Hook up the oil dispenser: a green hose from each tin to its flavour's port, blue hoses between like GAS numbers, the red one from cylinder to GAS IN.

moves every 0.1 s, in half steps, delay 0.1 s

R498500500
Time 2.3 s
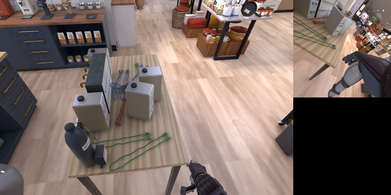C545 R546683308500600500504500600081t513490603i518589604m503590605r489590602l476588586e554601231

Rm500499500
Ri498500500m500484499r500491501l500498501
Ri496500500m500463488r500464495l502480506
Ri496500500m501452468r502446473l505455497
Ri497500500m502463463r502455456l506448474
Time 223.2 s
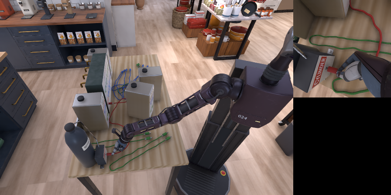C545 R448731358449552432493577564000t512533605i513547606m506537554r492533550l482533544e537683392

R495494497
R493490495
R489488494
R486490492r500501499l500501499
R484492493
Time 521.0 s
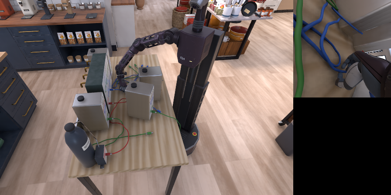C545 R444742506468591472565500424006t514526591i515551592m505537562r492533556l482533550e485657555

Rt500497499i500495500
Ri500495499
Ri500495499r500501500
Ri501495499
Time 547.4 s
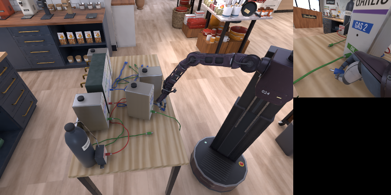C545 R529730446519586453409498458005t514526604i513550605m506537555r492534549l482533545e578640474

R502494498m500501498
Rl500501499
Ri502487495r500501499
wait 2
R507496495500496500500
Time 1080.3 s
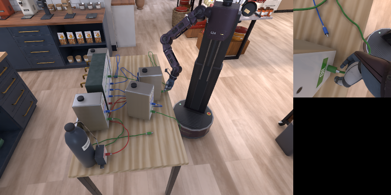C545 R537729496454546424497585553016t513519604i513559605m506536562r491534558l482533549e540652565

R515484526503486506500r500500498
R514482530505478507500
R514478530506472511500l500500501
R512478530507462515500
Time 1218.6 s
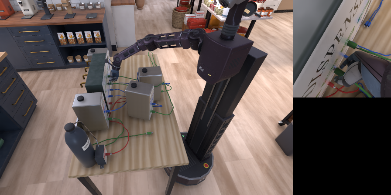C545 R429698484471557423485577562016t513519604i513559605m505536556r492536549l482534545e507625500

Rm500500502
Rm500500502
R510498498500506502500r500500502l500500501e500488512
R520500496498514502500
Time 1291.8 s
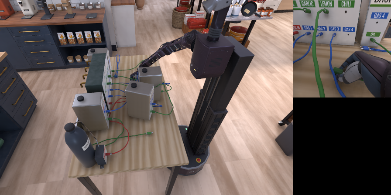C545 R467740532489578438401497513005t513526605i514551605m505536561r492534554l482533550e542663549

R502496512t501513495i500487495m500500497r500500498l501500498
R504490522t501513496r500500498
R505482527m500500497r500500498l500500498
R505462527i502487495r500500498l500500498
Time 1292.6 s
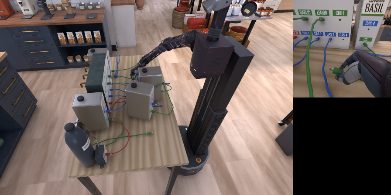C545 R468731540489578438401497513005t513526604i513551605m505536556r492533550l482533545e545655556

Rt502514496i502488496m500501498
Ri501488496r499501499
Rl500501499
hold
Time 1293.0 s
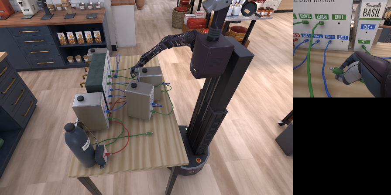C545 R468727541489578438401497513006t514526604i513551605m505537553r492534548l482534544e546652558

hold
Rr500501499
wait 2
R500492498500504500500
R499484496500508498500
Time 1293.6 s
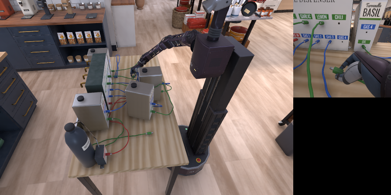C545 R468727541489578438401497513006t514526605i513552605m505537553r491536547l482535543e546652558

R497472496502514498500
R495464497502518498500
R495452495499524496500
R495442493499528494500t502517494i503484494r500501500
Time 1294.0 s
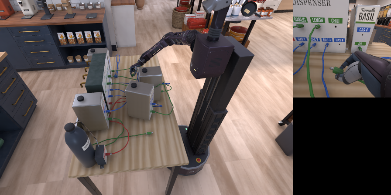C545 R467722541484578439403498524006t514526605i513552605m505537553r491536547l482535543e548648562

R492430491499534494500t502520492i504481492
R490422490497538494500t502522491i504478491
R488420492494540491500t503525489i503475488
R488422492493538487500t505526488i500473486
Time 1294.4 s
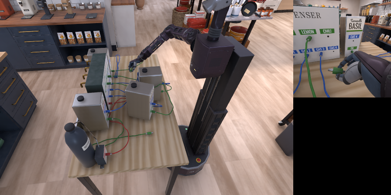C545 R465707539473578443412503547004t511528604i517551606m505537553r492536547l482535543e549635567

R484426493489534484500t507528487i503471485
R482428489484528483500i506472485
R477430488480524479500
R475432488475522478500
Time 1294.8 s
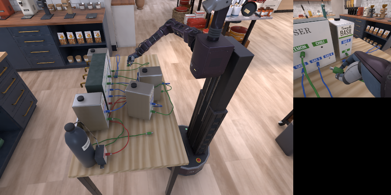C545 R461692538468576444426517565004t514527604i513551605m505537553r492536547l482535543e549624568

R471436487469518475500
R469436488465516476500t503525489i505475488
R471442487465514478500t503527488i505474487
R475446488470512481500t503524489i505476489
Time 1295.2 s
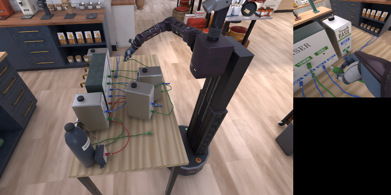C545 R455679536472568432439543567005t514527604i513551605m505537553r492536547l482535543e546620567

R482456489475510484500t502521491i504479491l500501500
R484462489477508488500t501514495i502486495m500501499
R488472492482506491500t501512496i502487496
R493482493489504494500
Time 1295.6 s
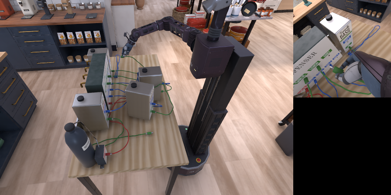C545 R451671534474557422449560561005t514527604i513551605m505538552r492536547l481535543e542619565

R497490496i502487495
R500496498500500498500
hold
R504498497500500500500
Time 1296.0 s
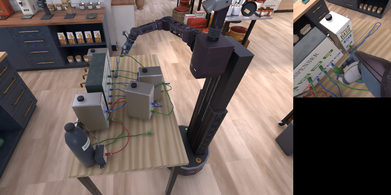C545 R450669534475555421451564560006t514527604i513552605m505538552r492536547l481536543e540618564

hold
hold
R502500498
hold
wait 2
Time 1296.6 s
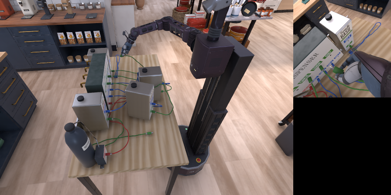C545 R451669534475555421451564560006t514527604i513552605m505538552r492536547l481536543e540618564

hold
B500503502
B500514507
B500530513
B499545519
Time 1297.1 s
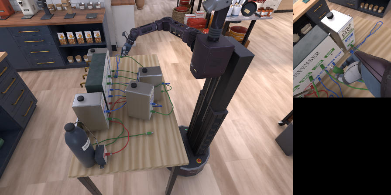C545 R450670530476555420450564559006t514527604i513552605m505538552r492536547l481536543e540618562

B499552523
B499552524
B499546521
B499534516
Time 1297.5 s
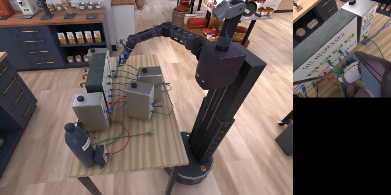C545 R450668495481556419446563556006t514527604i513552605m505538552r492536547l481536543e537618537

B500518508
hold
hold
Rt500513496
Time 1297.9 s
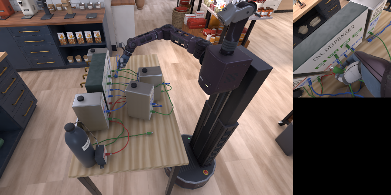C545 R450669487483555419445563555006t514527604i513552605m505538552r492536547l481536543e536619526

hold
hold
hold
hold
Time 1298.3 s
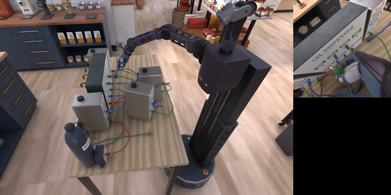C545 R450669487483555418445563555006t513527604i513552605m505538552r492536547l481536543e536618526

hold
hold
hold
hold
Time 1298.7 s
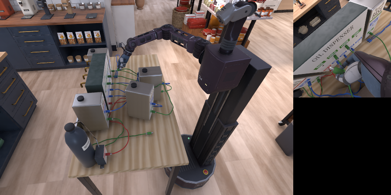C545 R450669487483555418445564555006t512527604i513552605m505538552r492536547l481536543e536618526

hold
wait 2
Rt503513496
hold
hold
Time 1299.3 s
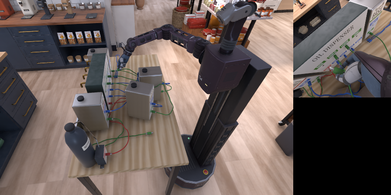C545 R450669487483555418445564555006t512526604i513552605m505538552r492536547l481536543e536618526

hold
hold
hold
hold
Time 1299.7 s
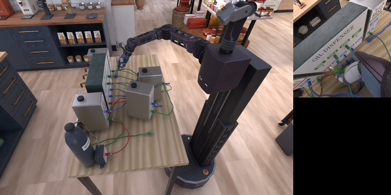C545 R450669487483555418445564555006t513526604i513552605m505538552r492536547l481536543e536618526

hold
hold
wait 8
R500500492500502500500
R499504486500504498500
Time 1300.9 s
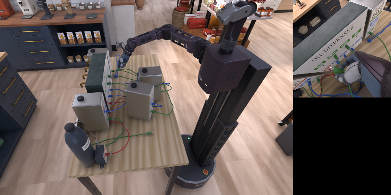C545 R450669487483555418445564555006t513526604i513552605m505538552r492536547l481536543e536618526

R498510478501506496500
R496514470501510494500
R494518460500514492500
R491524455500516490500
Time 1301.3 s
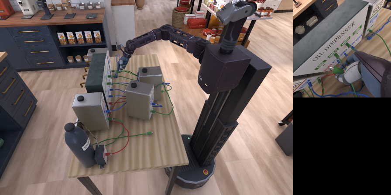C545 R449671483480556419451565558006t513526604i513552605m505538552r492536547l481536543e534619525

R490532449499520486500
R490540447497524484500
R488546447497526484500
R489552451497526486500
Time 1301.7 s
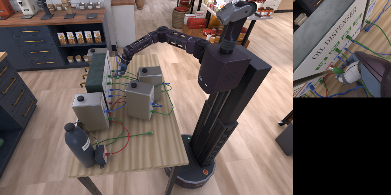C545 R446679473474557422466570563006t513526604i513552605m505538552r492536547l481536543e528619519

R488554458497526486500
R489554463497524486500
R486550472497522486500e467516455
R486546478498520488500t503513496
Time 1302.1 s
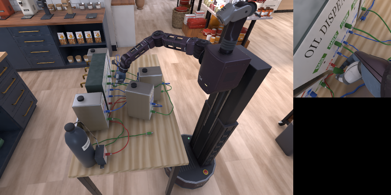C545 R443690465467558426485574565006t513526604i513552605m505538552r492536547l481536543e520623510

R484536483497516493500t503515495i502486495
R485528487497512494500t503513496i502487496
R486518492499508496500t501514496
R489510494
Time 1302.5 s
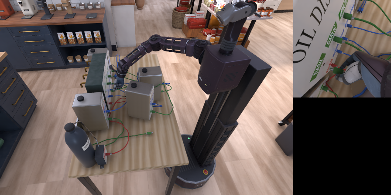C545 R439698462462559428496576565006t513527604i513552605m505538552r492536547l481536543e515627503

R493504495500502500500
R495500497i503485495
R498498498
hold
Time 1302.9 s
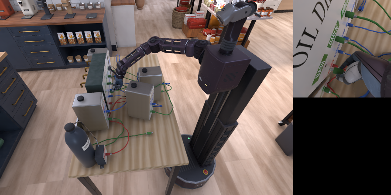C545 R437699462462559429497576565006t512527604i514552605m505538552r492536547l481536543e514629500

hold
hold
hold
hold
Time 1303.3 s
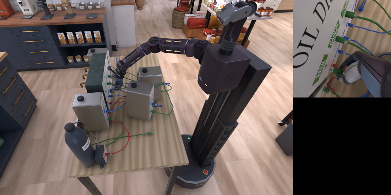C545 R437699462462559429497576565006t511527604i514552606m505538552r492536547l481536543e513629499

hold
R504496499
hold
hold
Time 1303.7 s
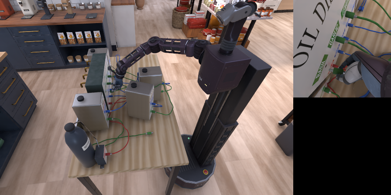C545 R437699462462559429497576565006t511527604i514552606m505538552r492536547l481536543e513629499

hold
hold
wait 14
R502500498500506498500
R499500496500512498500
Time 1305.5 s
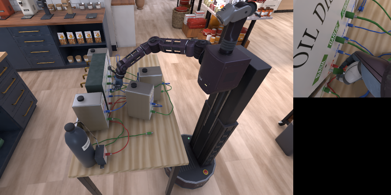C545 R437699462462559429497576565006t511527604i514552606m505538552r492536547l481536543e514629500

R495500495502516498500
R495498495502518498500
R495498495502518498500
R495498497500514498500
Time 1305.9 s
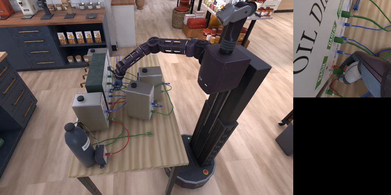C545 R436699461455560434506576565006t511527604i514552606m505538552r492536547l481536543e512628497

R498498498500508500500
R502498498500504500500
hold
hold
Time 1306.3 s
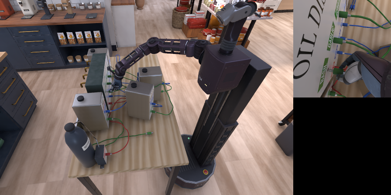C545 R435699461452560437510576564006t511527604i514552606m505538552r492536547l481536543e512628496

hold
hold
hold
hold
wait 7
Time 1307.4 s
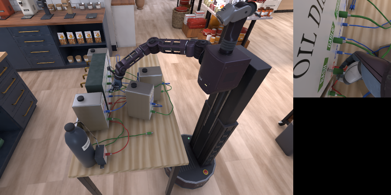C545 R435699461452560436510576564006t511527604i514552606m505538552r492536547l481536543e512628496

hold
hold
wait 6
R500500500
R496500501
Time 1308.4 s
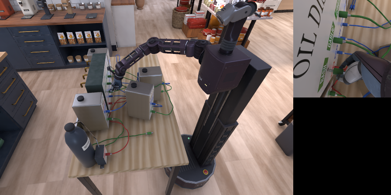C545 R435699461452560436510576564006t511527604i514552606m505538552r492536547l481536543e512628496

R494498499
R492496500
hold
R497498496t504517494i501482493m500500501
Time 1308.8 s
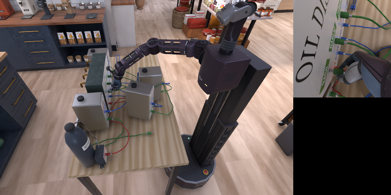C545 R434699462452561436510576564005t510527604i514552606m505538552r492536547l481536543e511629495

Rt505520492i502479491
Rt505523491i504476490
Rt506526489i505474487
Rt507527487i501472485
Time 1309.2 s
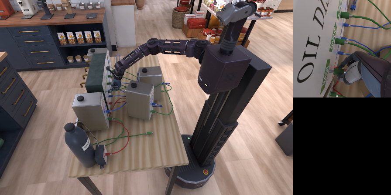C545 R433699462452560437510576564004t508528604i516551606m505538553r492536547l481536543e511629495

Rt507520493i502479491
Rt506514496i501485495m500500499
hold
Ri503485495
